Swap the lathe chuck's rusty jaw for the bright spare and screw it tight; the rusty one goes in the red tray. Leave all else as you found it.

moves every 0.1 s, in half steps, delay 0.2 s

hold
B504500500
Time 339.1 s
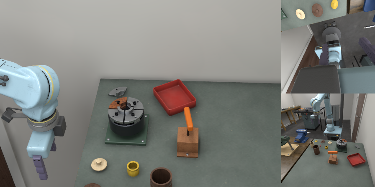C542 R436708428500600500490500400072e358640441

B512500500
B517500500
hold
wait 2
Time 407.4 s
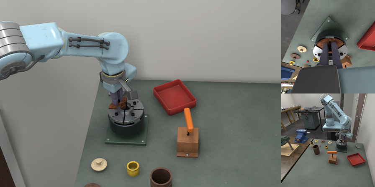C542 R469741502500600500563500578009e418650452

R494450548500524500500
R491462586500544500500
R489488609498552500500
R489512611498554500500
R491550595500546500500
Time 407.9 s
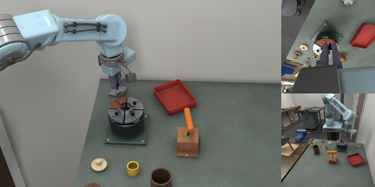C542 R468730512500600500569500572009e415647459

R495582571500536500500
R497596547500526500500
R498590534500518498500
R497566522502510499500
R499542514502506500500
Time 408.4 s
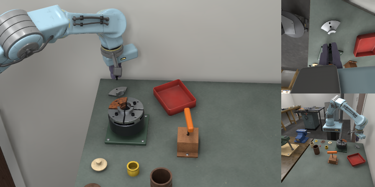C542 R466745535500600499592501540009e418660479

R500520506500504500500
hold
hold
hold
hold
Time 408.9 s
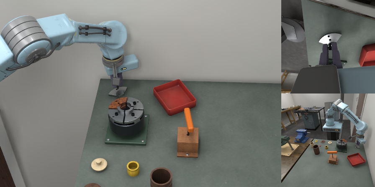C542 R466756538500600500594500534009e420666483

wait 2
R500502502
R499506504
R501510504
R501512502
R500512502
R500512502500498500500
R500512500
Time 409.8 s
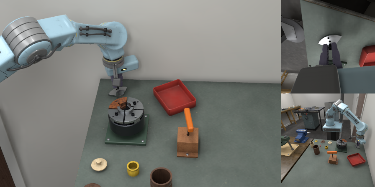C542 R466758539500600500594500535009e420668483

R500510500
R500510500
R500510500
R500510500
R500506500
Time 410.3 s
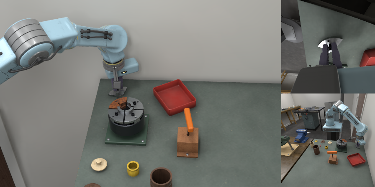C542 R466761539500600500593500535009e421670484

hold
hold
R500502500500500500510
R500502500500500500507
hold
hold
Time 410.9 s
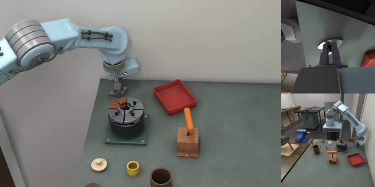C542 R466762539500600500593500535010e421670484

R500494500
R499476498500502500500
R498452491500508500532e494472484
R500430475500528500500
R502418457500546500500
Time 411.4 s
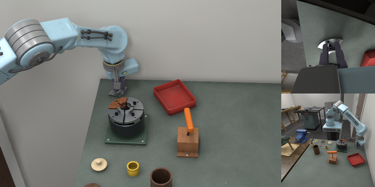C542 R466760539500600500594500535016e421669484

R504412443500560500500
R504414435500570500500
R505436423500582500500
R504462419500588502500
R505490421500586502500
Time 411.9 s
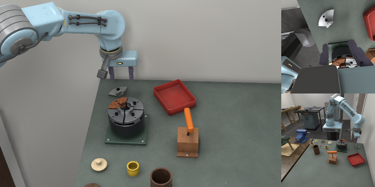C542 R466738527501600500599499490048e414652474

R504510433500572500500
R503516453500550500500
R501514469500534500500
R501508486
R501502496
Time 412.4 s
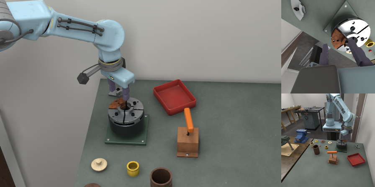C542 R467735508500600501569500428048e410643467

R500500500500500502500
hold
hold
hold
hold
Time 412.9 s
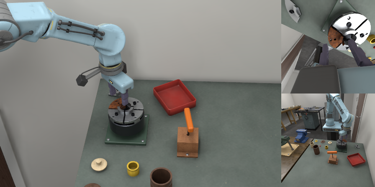C542 R467736506500600500564500423048e410643466

R500514502
R500526500
R500528500
R500522500
R500516500
R500512498
